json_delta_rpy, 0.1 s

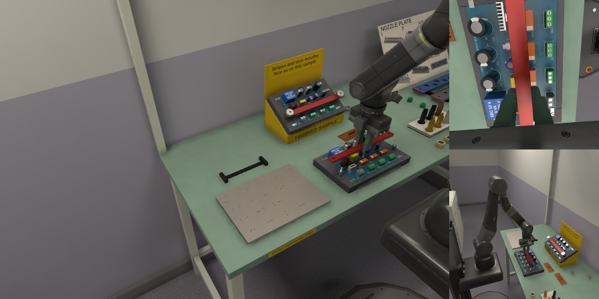R 386 -22 86, 0 1 -100, -100 1 0, 19. Base. Camera -99 684 693, 72 -33 -61, -48 -88 -8

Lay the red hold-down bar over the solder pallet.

{"arm": {"position": {"x": -4.8, "y": -8.1, "z": -7.6}, "grip": 0.00}}
